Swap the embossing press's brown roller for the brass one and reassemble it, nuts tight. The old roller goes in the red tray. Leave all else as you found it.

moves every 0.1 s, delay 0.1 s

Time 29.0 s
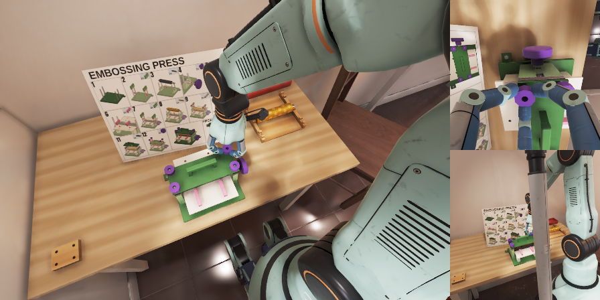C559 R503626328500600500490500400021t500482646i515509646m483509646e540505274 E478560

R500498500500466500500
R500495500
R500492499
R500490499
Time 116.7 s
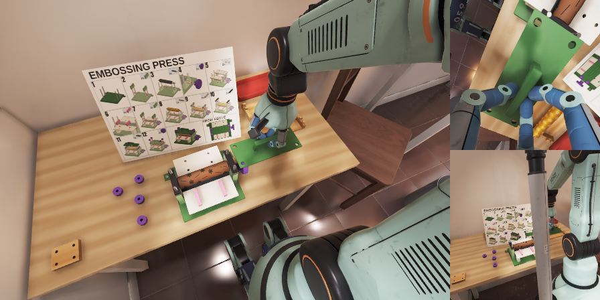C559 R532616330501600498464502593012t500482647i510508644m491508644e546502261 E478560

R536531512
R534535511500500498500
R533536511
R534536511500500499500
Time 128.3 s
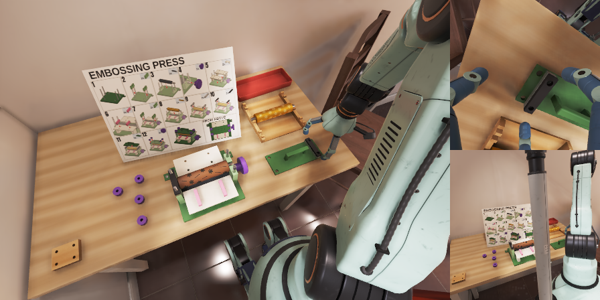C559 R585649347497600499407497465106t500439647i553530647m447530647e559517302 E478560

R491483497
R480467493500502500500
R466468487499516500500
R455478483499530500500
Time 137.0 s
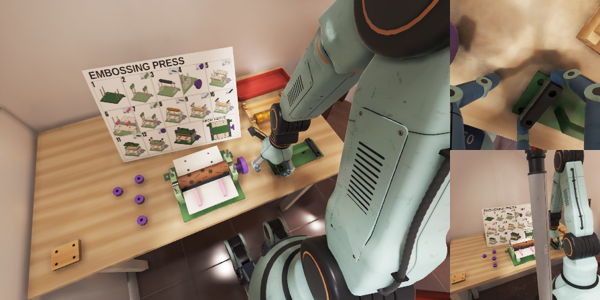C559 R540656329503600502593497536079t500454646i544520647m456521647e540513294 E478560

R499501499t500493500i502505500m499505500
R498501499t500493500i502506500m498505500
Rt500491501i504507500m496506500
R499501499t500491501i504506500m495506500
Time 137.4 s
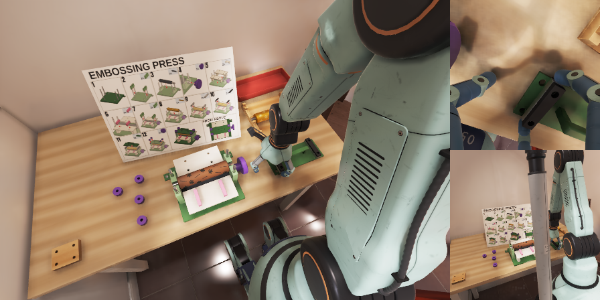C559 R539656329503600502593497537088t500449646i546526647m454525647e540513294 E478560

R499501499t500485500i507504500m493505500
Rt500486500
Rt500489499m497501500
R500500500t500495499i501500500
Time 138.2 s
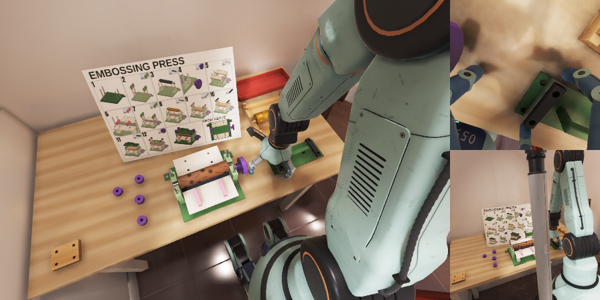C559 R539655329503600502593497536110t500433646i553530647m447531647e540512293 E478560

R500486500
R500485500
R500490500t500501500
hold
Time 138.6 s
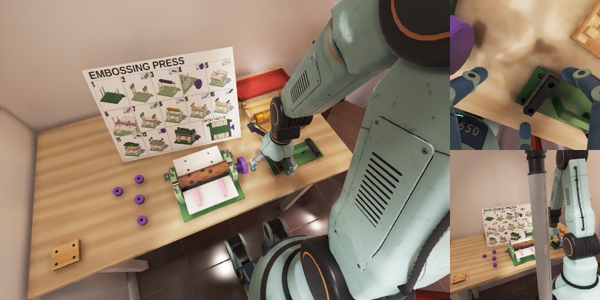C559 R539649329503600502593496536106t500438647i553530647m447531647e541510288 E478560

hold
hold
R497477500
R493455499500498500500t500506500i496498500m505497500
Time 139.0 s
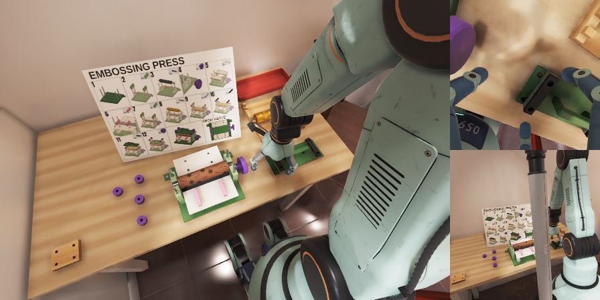C559 R539648329503600502593497536106t500439647i553530647m447531647e541509287 E478560

R484450495499485500500t500512500i490495500m510494500
R474456492498472500500i490494500m510494500
R465463492498466500500t500507500i490494500m510494500
R460470490498465500500t500504500i491495500m504497500
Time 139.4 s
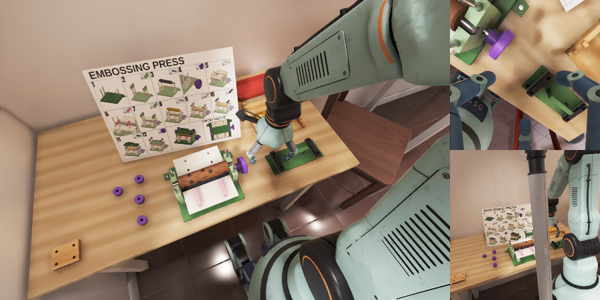C559 R530628327503600502580496561085t500450647i544525647m457525647e544504268 E478560

R454481489498465501500t500504500i496498500m504497500
R450492488498465501500t500504500i496498500m504497500
R448498487498465501500t500505500m504498500
R447500487499466501500t500502499i496498499
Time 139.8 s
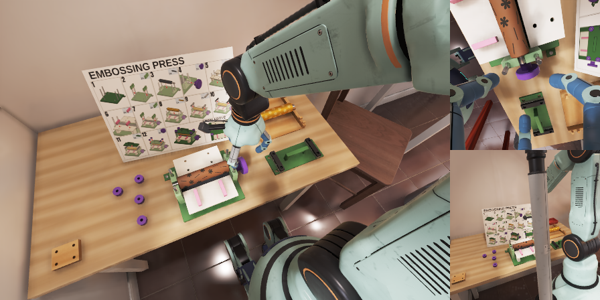C559 R510621322502600502538498592072t500455647i537522647m462522647e546503264 E478560

R447501487499466502500t500506499i492495498m507496498
R450505487498465502500t500501500i501500500m501500500
R464519491498465502500i503501500m499501500
R478530494499467502500i504502501
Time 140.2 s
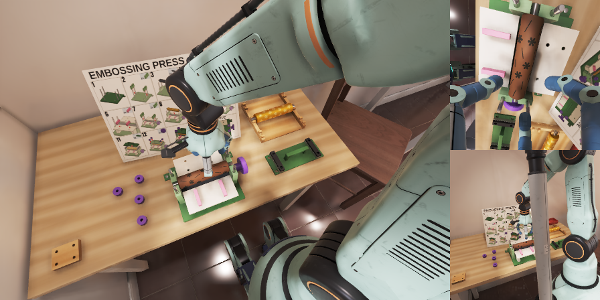C559 R488622317501600501487499599064t500459646i534520646m466520646e540504271 E478560

R489523497499480501500
R497508499500494501500
R500501499500499501500
hold
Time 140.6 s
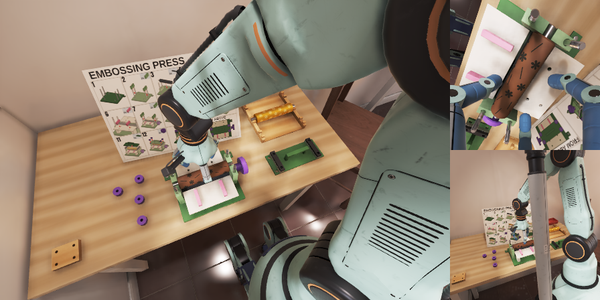C559 R484630316500600500463500593068t500458646i537521647m464521646e534507277 E478560

R500502500
R500512500
R501521500t500506500i495497500m505497500
R500523500t500512500i489494500m510494500
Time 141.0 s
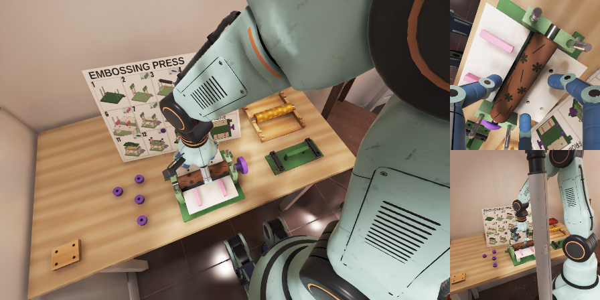C559 R484633316500600500463500593068t500458646i536521647m464521646e533507278 E478560

R500519500t500512500i489494500m510494500
R500510500t500512500i489494500m510494500
Rt500501499i496497499m504497500
R500500501t500505497i495497497m504497498
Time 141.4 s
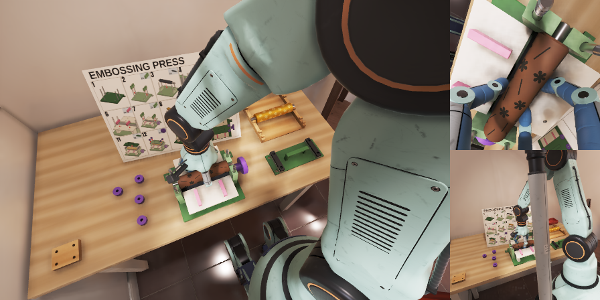C559 R484640316500600500463500593044t500468648i525515647m475515647e528510282 E478560

Rt500510496i490494495m509494496
R500500500t500515495i487492493m513492493
Ri489492495m511493495
Rt500516495i491491495m510492495
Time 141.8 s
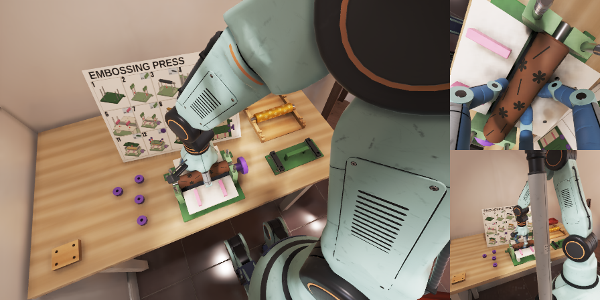C559 R484640316500600500463500593035t500468646i517514643m482514644e528510282 E478560

Ri493492496
Ri493492497m506492497
hold
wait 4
R500496500
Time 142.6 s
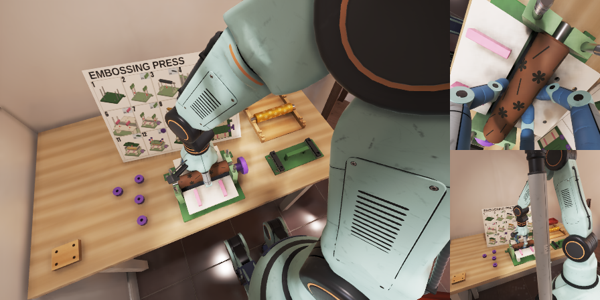C559 R484640316500600500463500593032t500469647i515514643m485514643e528510282 E478560

R500493500
R500490500
R500488500
R500481500
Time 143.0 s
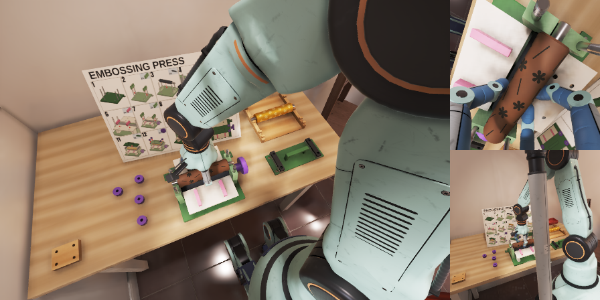C559 R484637316500600500463500593032t500469647i515514644m485514643e529509281 E478560

R500476500
R500471500
R500470500
R500480500
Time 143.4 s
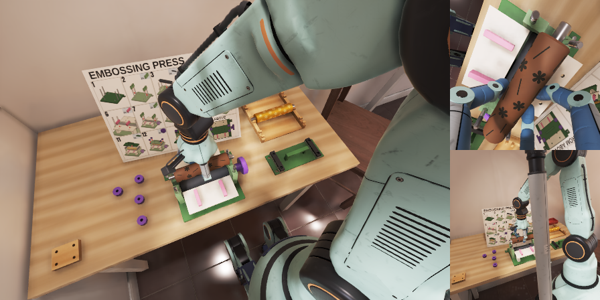C559 R484627316500600500463500593032t500469647i514514644m485514643e535506276 E478560

R500492500
hold
hold
R514494509
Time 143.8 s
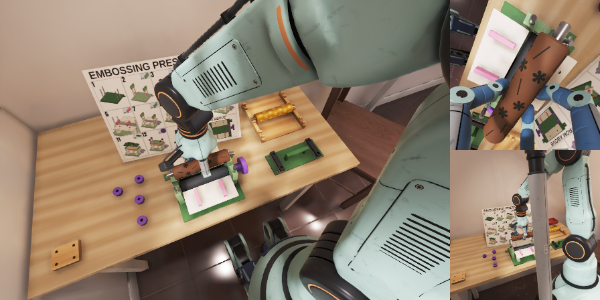C559 R484624316500600500463500593032t500469647i514514643m485514643e537505274 E478560

R529489520
R538491526
R541497529501499500500
R542499530
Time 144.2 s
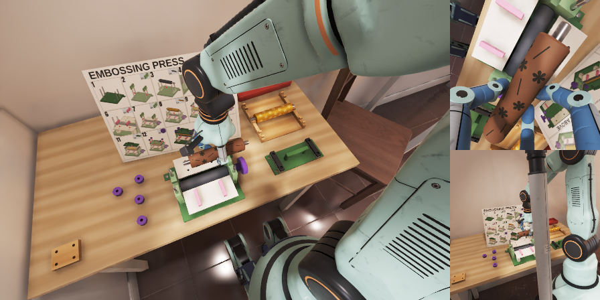C559 R497621325499600500463500593032t500469647i514514644m485514643e541505271 E478560

R544499531
R543499530
R542500530501500499500
R542503530
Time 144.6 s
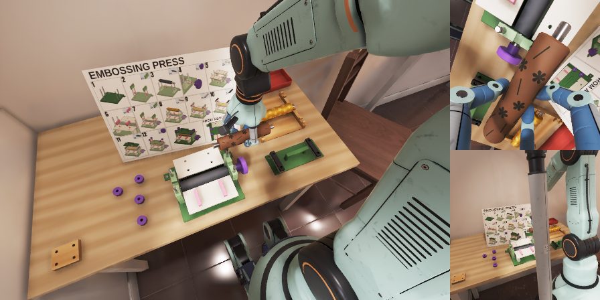C559 R516621338499600500462499593032t500469647i514514643m485514643e542505273 E478560

R542505530501500500500
R541508530
R538510532501500499500
R530512535501499499500
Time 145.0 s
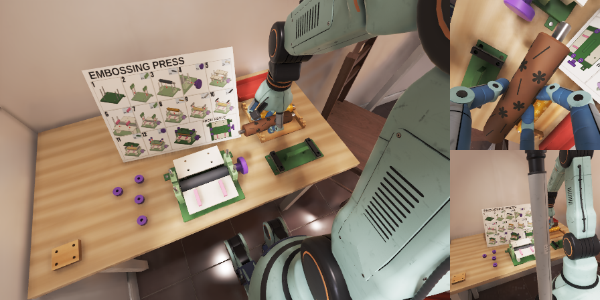C559 R534624351498600501462498593032t500469647i514514643m485514643e542507280 E478560

R521512540
R511512545501500500500
R503511548502500500500
R498511551
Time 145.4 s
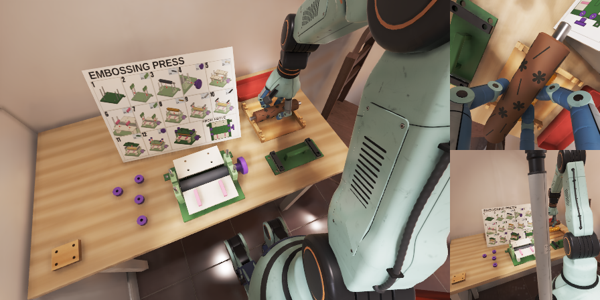C559 R542630369498600502462497592032t500469647i514514643m485514643e543513296 E478560

R496511551
R496512551
R496512551
R496511551502499500500
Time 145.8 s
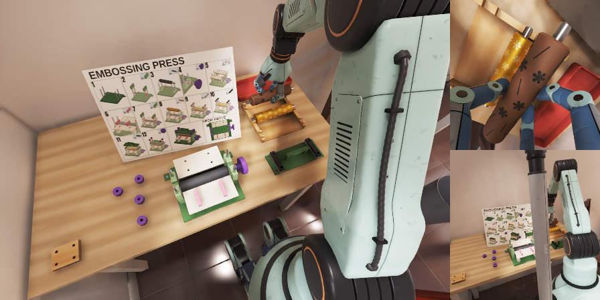C559 R541635391498600502461497592032t500469647i514514643m485514643e543525313 E478560

R496511551
R496511550
R496512550501500501500
R496513548
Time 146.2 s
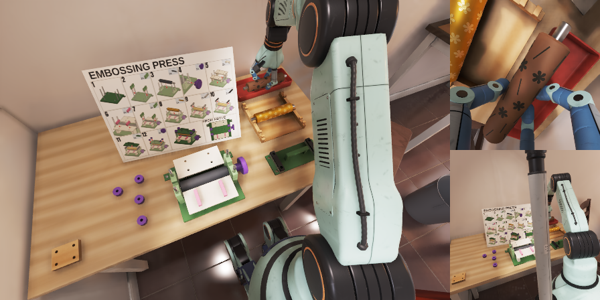C559 R540641413498600503461496592032t500469647i514514643m485514643e543542328 E478560

R497514543
R498509525
R499502508
R499497500
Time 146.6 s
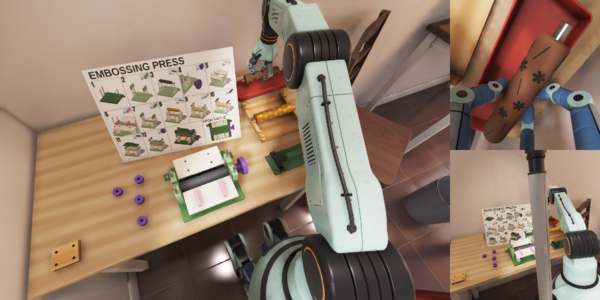C559 R539646427497600503461496592032t500469647i514514643m485514644e544565339 E478560

hold
R500499499
R501499495499499499500
R503499492498499499500
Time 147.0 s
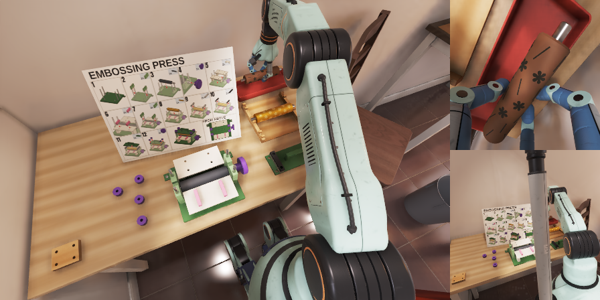C559 R539646427497600504461496592032t500469647i514514643m485514644e544564340 E478560

R502506494499499499500
R501514498
R500516500
R500513500
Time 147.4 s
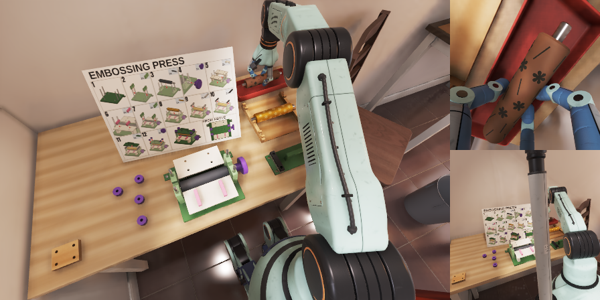C559 R540650425498600502459497591032t500469647i514514643m485514644e544563339 E478560

R500510499
R500508499t500511496i496494497m504494497
R500504500t500504499i499498499m501498499
Rt500499500i501500500m499501500
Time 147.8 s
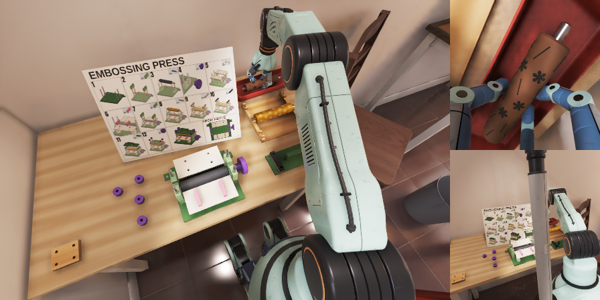C559 R540655425499600502459497591032t500469647i514514643m485514643e544566340 E478560

Rt500497500i503502501m497502501
Rt500496500i505502501m495502501
Rt500494500i514505502m486505502
Rt500494499i513503502m483505502
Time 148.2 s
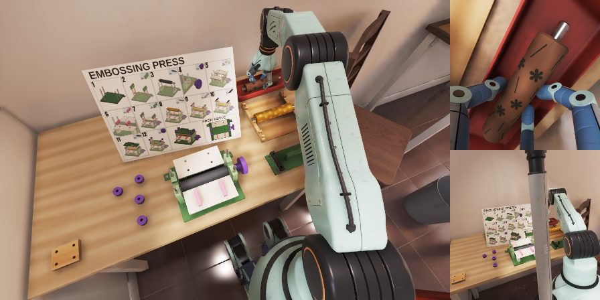C559 R540655425499600502459497591040t500464647i518516644m482515644e544566340 E478560

Rt500494499i511502501m483505502
Ri508501502m487506502
Rm491506501
Rt500500501i499499500m501502500
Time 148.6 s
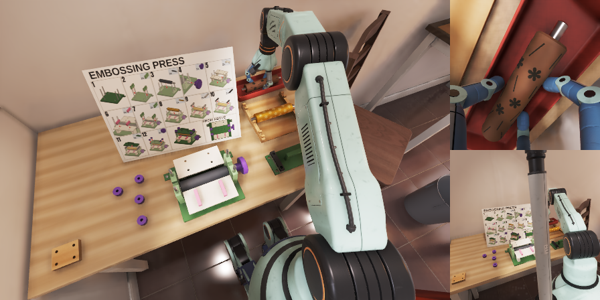C559 R540654425499600503459497591059t500462646i531518646m465516646e544566340 E478560

Rt500506499i490495497m511497498
Rt500511498i484491495m518493496
Rt500513497i485492495m519492495
Rt500497501i509505502m494504502
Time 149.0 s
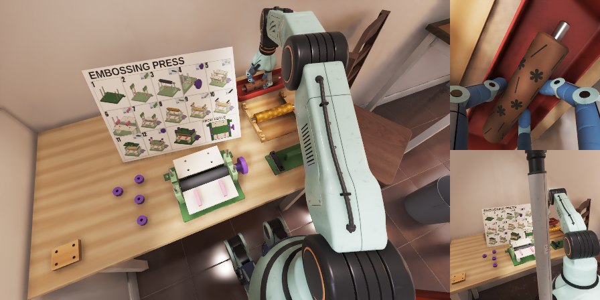C559 R540655425499600502459497591041t500466645i521513644m477513644e544566340 E478560

Rt500496502i515506504m487506504
Rt500496502i517507504m485507504
Ri506502501
Ri500501500
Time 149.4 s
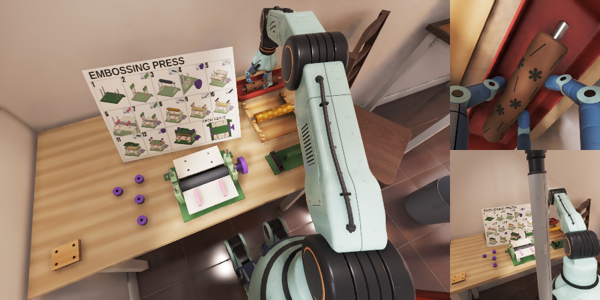C559 R540655425499600502459497591058t500464647i534519647m468516647e544566341 E478560

R500499500i498500499m497505500
R500496500i498500499
R500491500m498505500
R500486500t500495499i504502500m495505499
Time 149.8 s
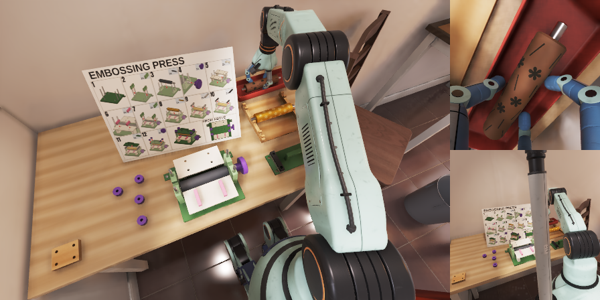C559 R540653425499600502459497591061t500462647i532519646m465520647e544565340 E478560

R500480500m498501499
R500478500
R501486499t500499500m501498500
R501496499
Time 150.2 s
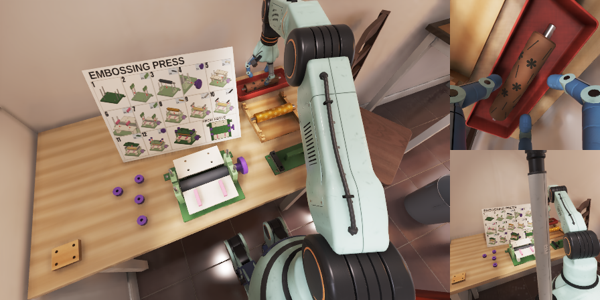C559 R540645425499600503459497591069t500458646i536520647m463522646e544562339 E478560

hold
hold
R503496480500501500500
R506491458
R508489448499501500500
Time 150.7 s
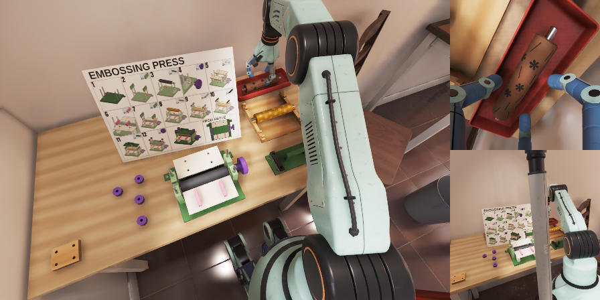C559 R541644421499600502460497592068t500458647i536521647m464521647e544556336 E478560

R508492448499501499500
R508495450499501499500
R508497450498501499500
R506502458498501499500
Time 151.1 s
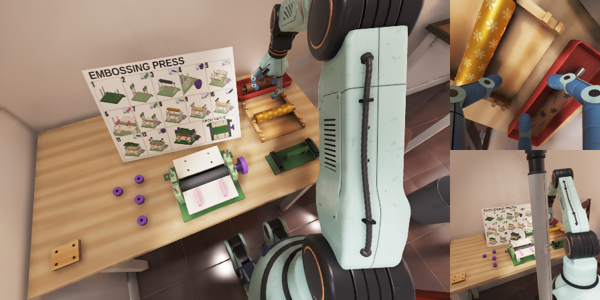C559 R544641399499600503461497592068t500458647i536521647m464521647e544534322 E478560

R504507468
R503506482499501500500
R501503494499501500500
hold
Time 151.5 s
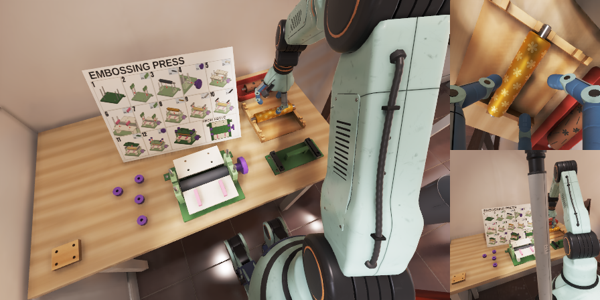C559 R546642385500600502462498593068t500458647i536521647m464521647e544526315 E478560

hold
R501499498499501499500
R503501497
R502512498
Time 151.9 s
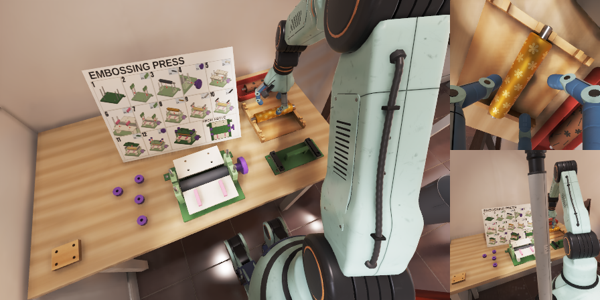C559 R546642385501600501463500593068t500458647i536521647m464521647e544527315 E478560

R501522499t500506500i495497500m505497500
R500523500t500512500i490494500m510494500
R500518500t500512500i490494500m510494500
R500510500t500512500i489494500m510494500
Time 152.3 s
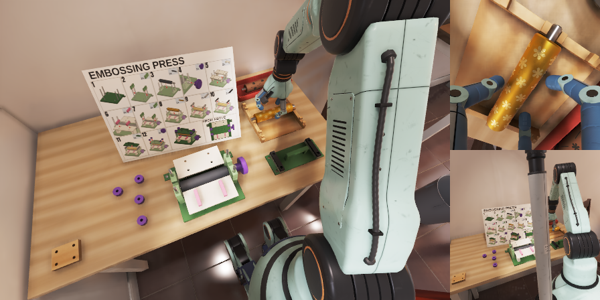C559 R547650384501600500463500593058t500463647i532518647m468518647e544530318 E478560

R500504501500500500500t500502499i496498500m505498500
Rt500506498i495497498m505497498
Rt500511495i491494495m509494495
Rt500515494i487492493m513492493
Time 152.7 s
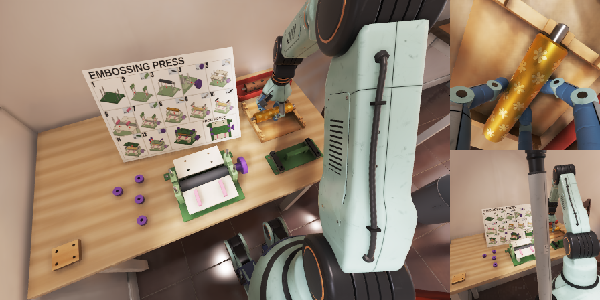C559 R547653384501600500463501593043t500467647i524514646m476515646e544531319 E478560

Rt500514495
Rt500516495i490492496m510492496
Ri493492497m507492497
hold
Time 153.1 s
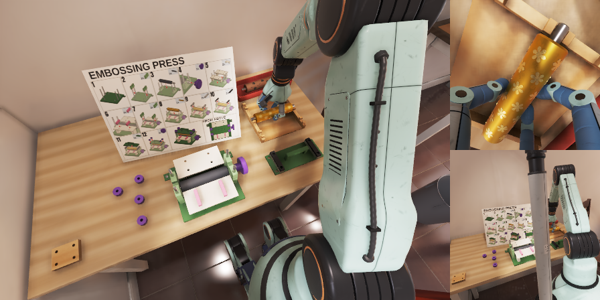C559 R547653384501600500463500593033t500468647i516513643m484513643e544531319 E478560

hold
R500498500
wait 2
R500498500
R500496500
R500493500
